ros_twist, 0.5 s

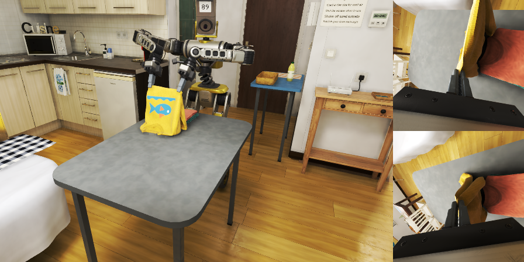R 591 -107 225, 51 9 -85, -86 3 -51, 5. L 590 68 222, 51 -18 -84, -86 -5 -51, 3. Base. Camera 1694 619 545, -84 -34 -41, -39 92 2

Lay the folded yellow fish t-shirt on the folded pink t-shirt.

right_twist: {linear: {x: -0.087, y: 0.001, z: -0.016}, angular: {x: -0.01, y: 0.04, z: 0.00}}
right_gripper: {position: 0.000}
left_twist: {linear: {x: -0.088, y: 0.000, z: -0.014}, angular: {x: 0.00, y: 0.04, z: -0.02}}
left_gripper: {position: 0.000}
cmd_vel: {linear: {x: 0.000, y: 0.000}, angular: {z: 0.000}}
